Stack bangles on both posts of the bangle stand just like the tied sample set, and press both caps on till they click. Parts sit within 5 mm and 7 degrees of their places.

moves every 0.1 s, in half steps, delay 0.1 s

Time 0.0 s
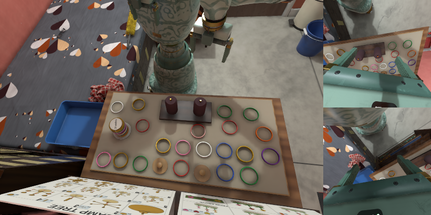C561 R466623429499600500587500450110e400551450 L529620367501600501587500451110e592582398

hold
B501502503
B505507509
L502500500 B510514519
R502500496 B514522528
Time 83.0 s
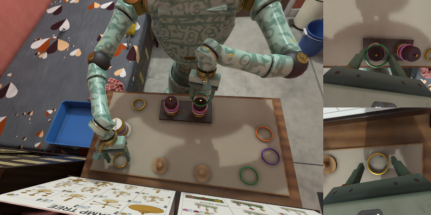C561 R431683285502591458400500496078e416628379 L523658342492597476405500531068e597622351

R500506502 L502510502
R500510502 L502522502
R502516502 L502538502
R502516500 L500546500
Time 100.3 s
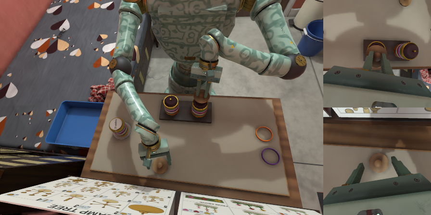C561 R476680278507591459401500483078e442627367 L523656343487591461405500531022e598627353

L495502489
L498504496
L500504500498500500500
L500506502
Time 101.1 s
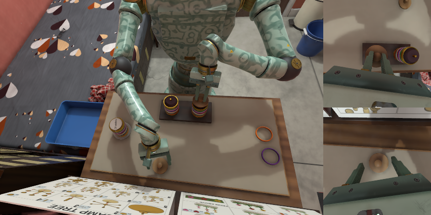C561 R476680278507591459401500483078e442627367 L522658341487591460405500531022e598631354

L500502502
hold
hold
hold
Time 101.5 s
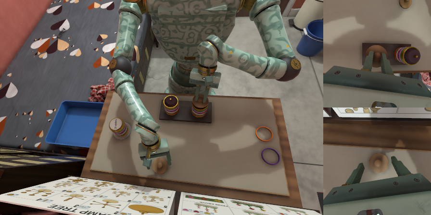C561 R476680278507591459401500483078e442627367 L522659341487591460405500531022e598632354

L500506500500500500509
L500512500
L500514502
L500518502500500500509
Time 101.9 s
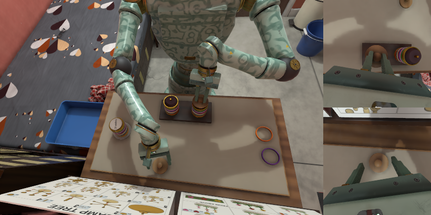C561 R476680279507591459401500483078e442627367 L522660341487590459405500531023e598633355

L500520502
L500522500
hold
hold
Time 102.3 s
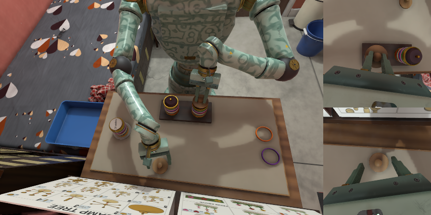C561 R476680279507591458401500483078e442627367 L522661341486590458405500531024e598634356

L500516500
L500508502
L500500502
L500494502
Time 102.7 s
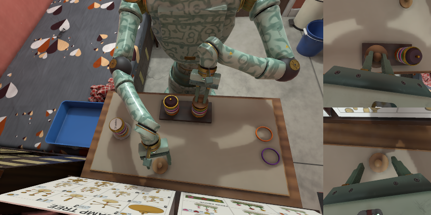C561 R476680278507591459401500483078e442627367 L522661341487590459405500531023e598633355

L500490502
L500486500
L500486500
L500488500
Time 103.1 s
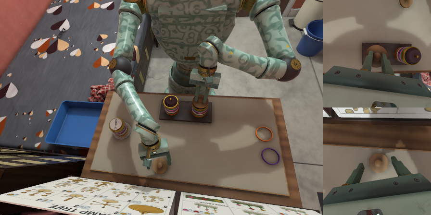C561 R476680278507591459401500483078e442627367 L523659341487591460405500531024e598631354

hold
hold
hold
hold
R500510500500500500465 L500498502500500500540
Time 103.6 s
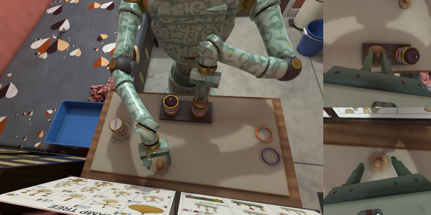C561 R476680278507591459401500483078e442627367 L522658341487591460405500531023e598631354

R498520500 L500498502500500500540
R498526500 L500500502500500500540
R500522500 L500500502500500500515
R500516502
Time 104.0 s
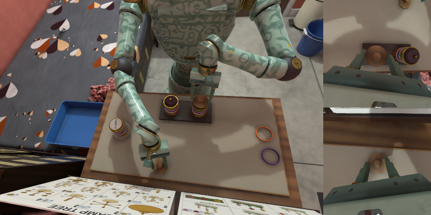C561 R475684278507591459401500483043e444629367 L522658341487591460405500531078e598631354

R500508502
hold
hold
R500500500500500500468
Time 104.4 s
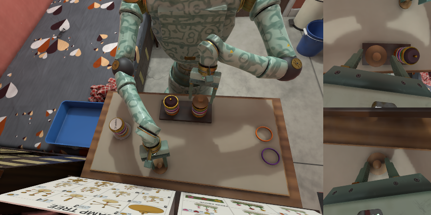C561 R475686278507591459401500483043e444629368 L522658341487591460405500531078e598631354

hold
hold
hold
R500494502 L500496500
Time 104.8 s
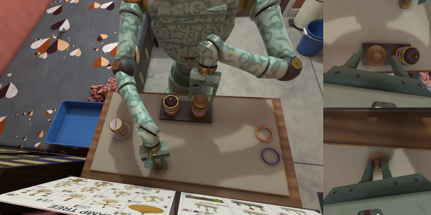C561 R475686278507591459401500483022e444629367 L523658341487591460405500531078e598631354

R500480504 L506484497
R503462510 L515470492
R506452532 L538472481500498500500e535488506
R509448557 L561482468e557504519
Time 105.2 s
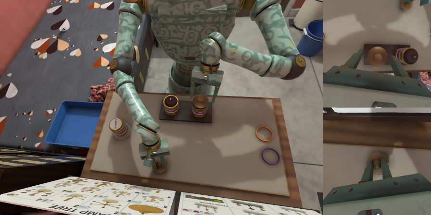C561 R476680281507591458401500483022e439628368 L526654339487591460405500531078e601628354

R512450579500502500500 L581494458500496500500e573514533
R516452593 L591498450e578516543
R516456599502502500500 L595500450500496500500e575514549
R517456601 L595502450500496500500
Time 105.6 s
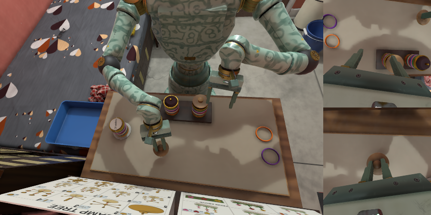C561 R479668301506590457401500485022e425629374 L547653328487591460404499528078e617631362

R516456599504502500500 L594502448498496500500
R516454599 L594502448498496498500
R516454599504502501500 L595502450500496498500
R517456601502504502500 L591502452500496500500
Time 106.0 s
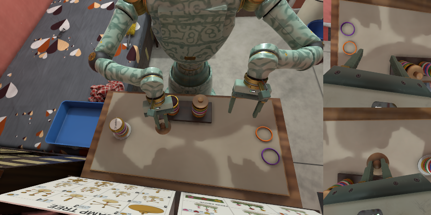C561 R483659322506590457401500486022e417624377 L566654317489591460403500526078e629631372

R519460602 L579506458
R519466604 L562512466498498500500e519508526
R517476605502502502500 L538516479498498498500
R517488605504504501500 L517518492
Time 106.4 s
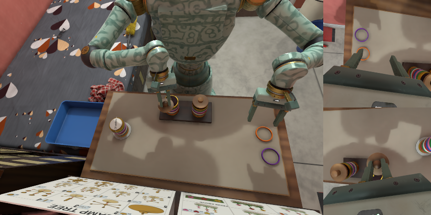C561 R486653340505590457401500488022e413617377 L577657311489591459403499525078e634632378

R516496593 L506510497
R511502575502502500500
R508510549
R505512528
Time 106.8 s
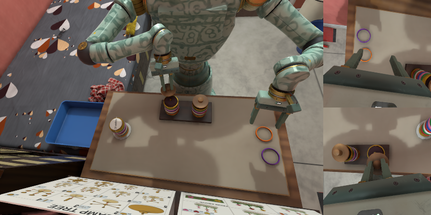C561 R489654357505590458401500490022e414612375 L578658311490591459403500525078e634632378

R504508514
hold
R500500502
hold
R500500498
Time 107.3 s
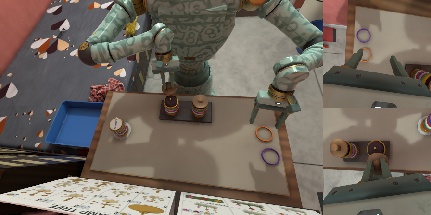C561 R489655358504591458401500490022e415613375 L578658311490591459403500525078e634632378

R502500484
R504500467
R505500457
R504500455
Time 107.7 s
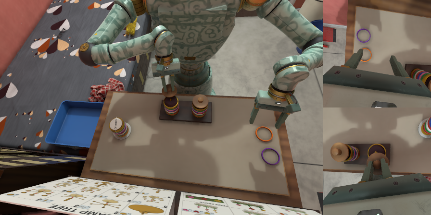C561 R489655352504591458401500490022e416614375 L578658311490591459403500525078e634632378

R503500463
R503500473
R500502484
R501504492
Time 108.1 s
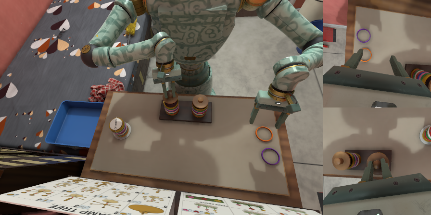C561 R490655345504591458401500490022e417616375 L578658311490591459403500525078e634632378

R500504498
R500504500
R500506502
R500508502
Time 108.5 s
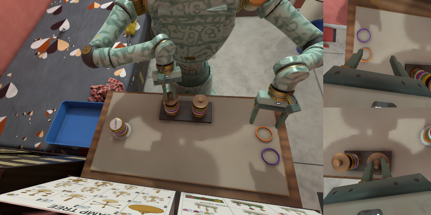C561 R490657345504591458401500490022e417617375 L578658311490591459403500525078e634632378

R500508502
R500506502
R500504502
hold
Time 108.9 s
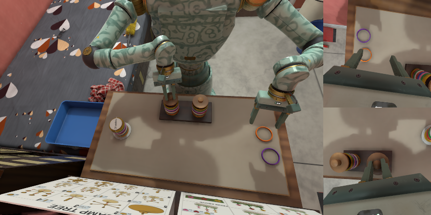C561 R490658345504591458401500490022e417618375 L578658311490591459403500525078e634632378

hold
hold
R500506500500500500509
R500512500
R498516502
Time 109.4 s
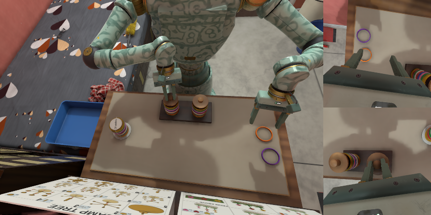C561 R490659345504591458401500490023e417619375 L578658311490591459403500525078e634632378

R498516502500500500509
R498518502e503520506
R498520500
hold
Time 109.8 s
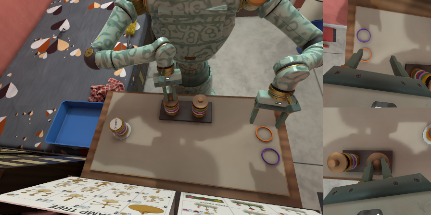C561 R490660345505590457401500490023e417621376 L578658311490591459403500525078e634632379

hold
R498514500
R498506500
R498498500
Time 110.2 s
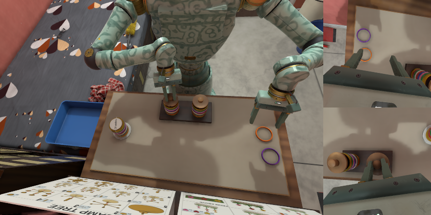C561 R490660345505590457401500489023e417620376 L578658311490591459403500525078e634632378

R498492500
R500488500
R500486500
R498486502
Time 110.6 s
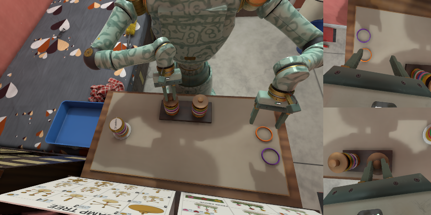C561 R490659345504591458401500490023e417619375 L578658311490591459403500525078e634632378

R498488502
hold
hold
hold
